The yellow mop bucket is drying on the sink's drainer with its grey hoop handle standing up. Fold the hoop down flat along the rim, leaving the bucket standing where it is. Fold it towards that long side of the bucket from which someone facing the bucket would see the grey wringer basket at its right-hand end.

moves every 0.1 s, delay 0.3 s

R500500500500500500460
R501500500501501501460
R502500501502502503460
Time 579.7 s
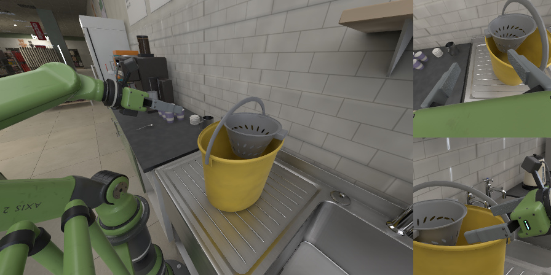C529 R472534367566540563571494430104

R505500502505505507460
R510498502510510512460
R514497501514515517460
R518496501517519522470
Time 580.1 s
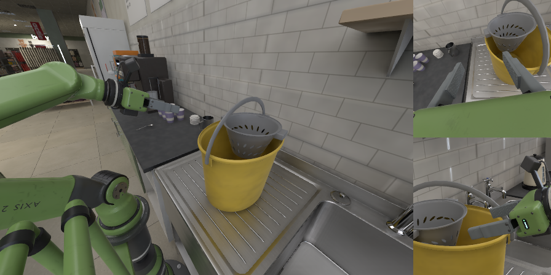C529 R472534367567541563569498428076

R520496499520521523500
R520495497521522523500
R519495496521523522500
R519495495521524521500
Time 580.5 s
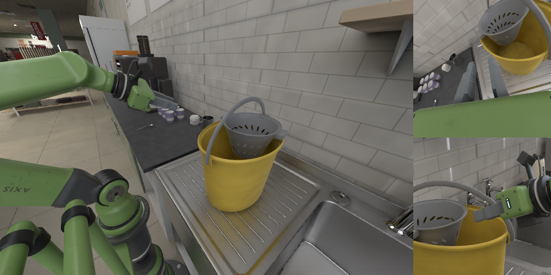C529 R478532368569547556546531417024

R519495494521525521500
R518494492521526520500
R518494491521526519500
R518494491521527519500
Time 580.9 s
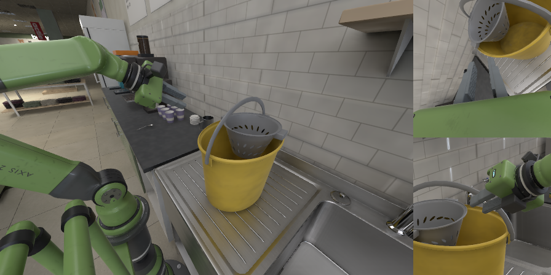C529 R487530366570554547502564423024

R518495491521528518500
R518495490521528517500
R518496489522529516500
R517496489522530516500
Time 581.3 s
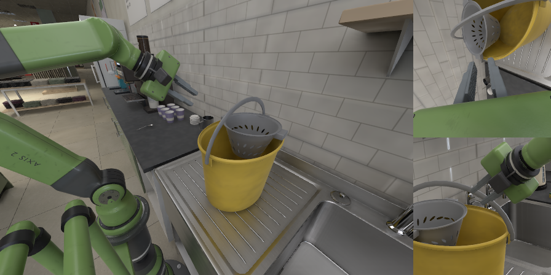C529 R494528362569562537456577454024

R517496490521530515500
R517497490521530514500
R517499490520530513500
R517500490519529512500
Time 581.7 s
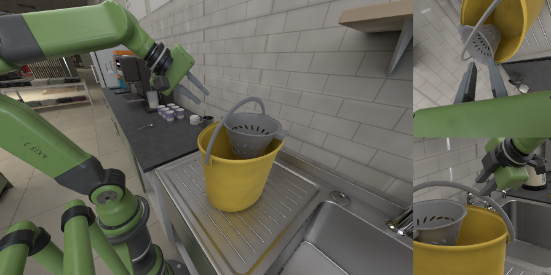C529 R502526358567568528428569503024

R515502492518527511500
R512504495514523508500
R508504497510517506500
R505504500506509503500
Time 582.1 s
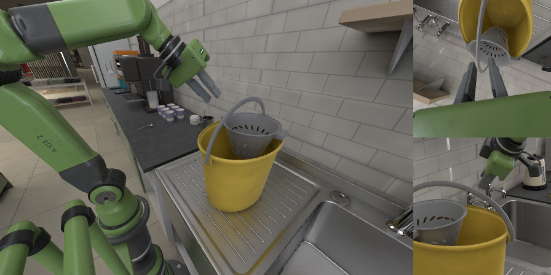C529 R509526354564574520429547552024

R503502500503504501500
hold
R500500500
hold
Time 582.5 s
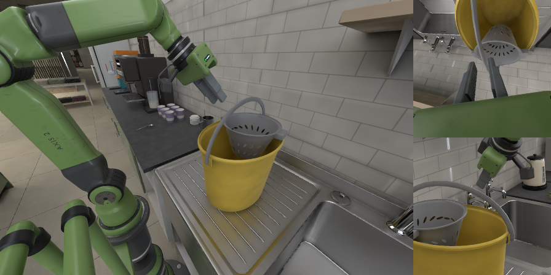C529 R512527353562577517439534571024

hold
R504505501
R508512501
R513519503
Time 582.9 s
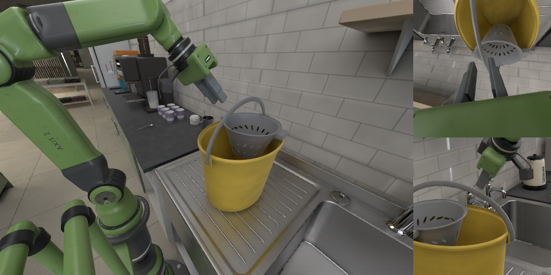C529 R512527353562577517439533572024

R517523504
R518524504
R516521503
R514516502500501500500
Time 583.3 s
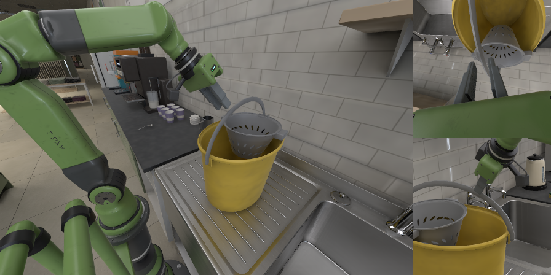C529 R516533354562577517439533572024

R513512501
R512508497502502500500
R512505492505504501500
R514505488507505501500
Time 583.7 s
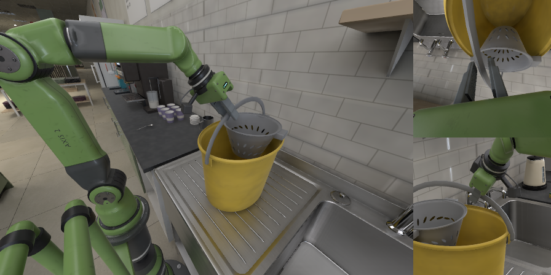C529 R523541356562577517439533572024

R515506487507505502509
R513507488508505502500
R511506489509505502524
R508507490510505503500
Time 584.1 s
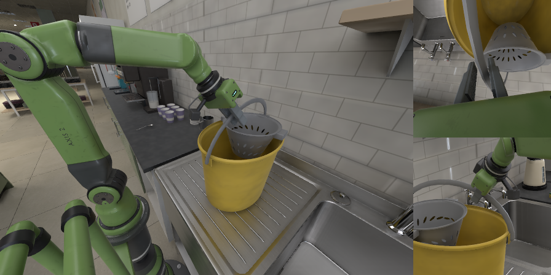C529 R529544352562576519443527578024

R506507491510504503518
R505508491510504504500
R506510491511503505500
R507514491512503506500
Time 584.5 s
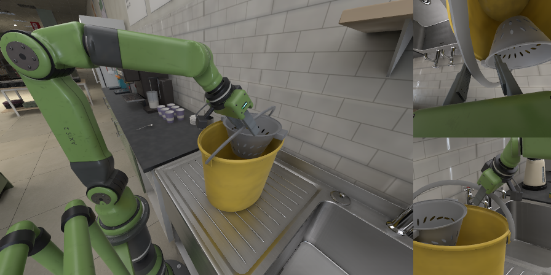C529 R533547348560576525448513584051

R508517490513503507500
R508518491513503508500
R507519493513503509500
R505519495513503510500
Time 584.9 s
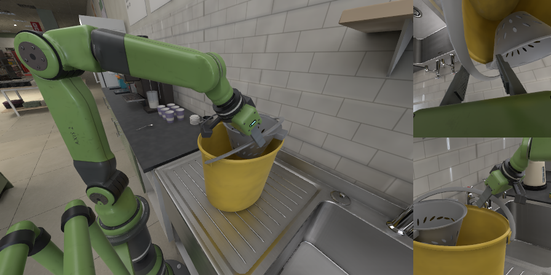C529 R536552344555576535452495587055

R503519496513502510500
R501519497512502511500
R500518499510501511500
R500516499508501511500
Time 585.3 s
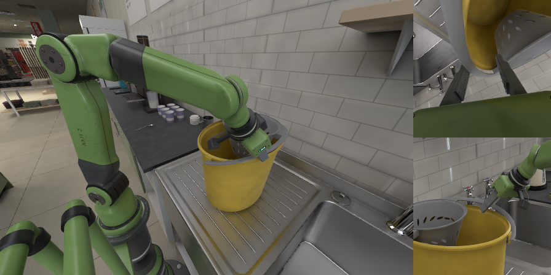C529 R539560341546575547458472586055

R500515499506501509500
R500515498504501506500
R500513498502502503500
R500508498
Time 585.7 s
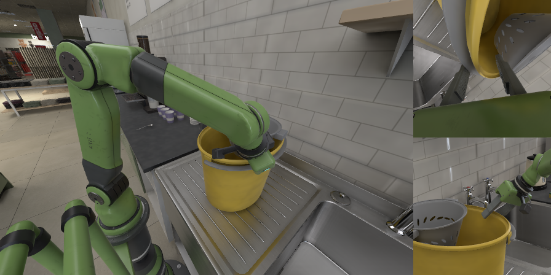C529 R539567340535574557465454582055

hold
hold
hold
R498495497500500500540
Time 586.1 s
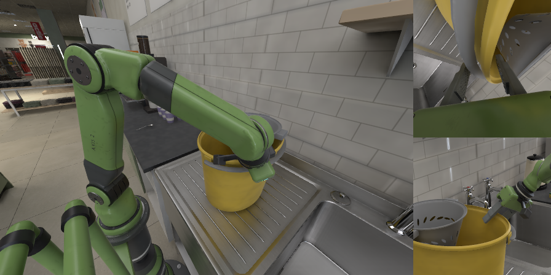C529 R539571340533574559469450581054

R496490493500500500540
R494483490499500500540
R492479490500500500540
R491473490
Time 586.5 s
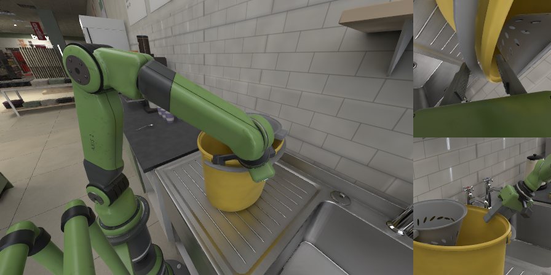C529 R538570339533574559469450581058

R491468491
R491462493
R490457496
R491455500
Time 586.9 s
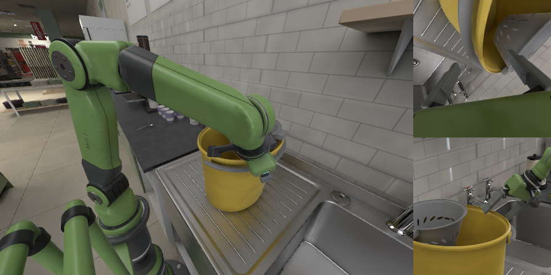C529 R535560334533574558469450581104

R492456503
R494468503500499500500
R496479503
R499490502
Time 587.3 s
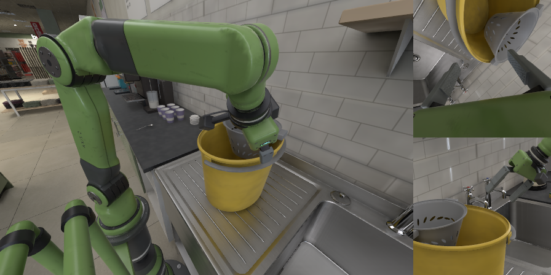C529 R531542333533574558469450581104

hold
hold
hold
hold
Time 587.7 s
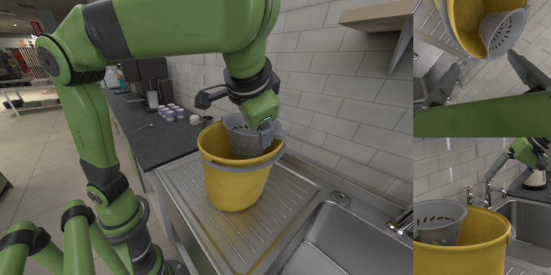C529 R530534334533574558468451581104

hold
hold
hold
hold
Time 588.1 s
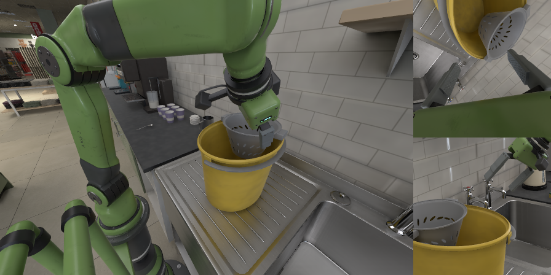C529 R530534334533574559468450581104

hold
hold
hold
hold
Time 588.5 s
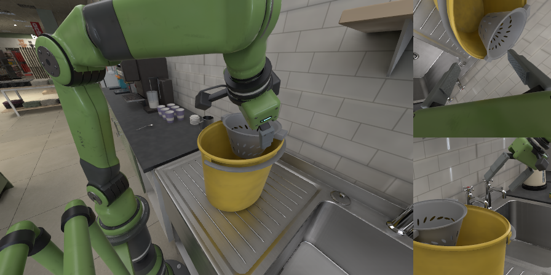C529 R530534334533574559468450581104

hold
hold
hold
hold
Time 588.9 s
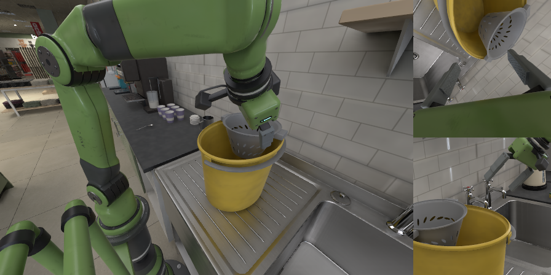C529 R530534334533574559468450581104

hold
hold
hold
hold
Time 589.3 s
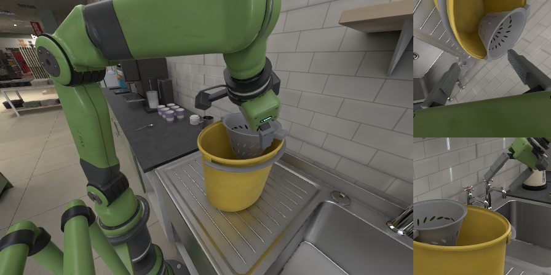C529 R530534334533574559468450581104

done
